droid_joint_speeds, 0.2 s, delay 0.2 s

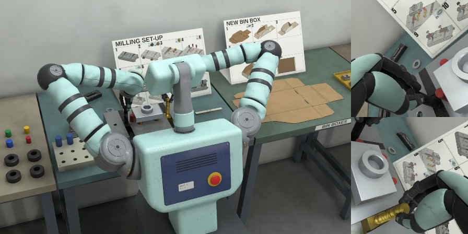R joints 138 73 -100 132 -116 63 -131, 471 -85 125, 0 0 -100, 87 49 0, 8, tips 12 28 104, 20 50 105, 5 48 104. L joints 140 62 -98 131 109 -95 137, 470 89 125, 0 0 -100, -99 -16 0, 6, tips 14 -29 104, 20 -46 104, 6 -51 105. Torso joints 115. Base. Camera -892 449 1135, 74 -31 -60, -36 -93 4

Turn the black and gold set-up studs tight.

[0.24, -0.80, -0.11, -0.48, 0.17, 1.39, 1.35, 1.00, 0.002, 0.015, -0.009, -0.005, -0.006, -0.001, 0.000, -0.008, -0.005, -0.75, 0.41, 0.59, -0.30, 0.48, 1.21, -3.45, 1.00, 0.001, -0.014, -0.005, -0.003, 0.011, -0.004, -0.004, 0.007, -0.005, 0.000, 0.000, 0.000, 0.00]
